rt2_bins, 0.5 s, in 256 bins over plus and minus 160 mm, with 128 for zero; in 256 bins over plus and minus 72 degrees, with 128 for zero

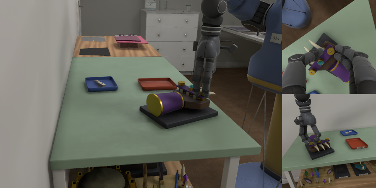R 714 89 923, 0 -1 -100, 82 57 -1, 35, tips 0 -30 177, 15 28 178, -15 28 178. Camera 1366 749 1225, -49 -80 -34, -86 51 3

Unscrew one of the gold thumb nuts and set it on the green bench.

0 128 129 127 128 128 88 195 128 128 128 128 128 128 128 128 128
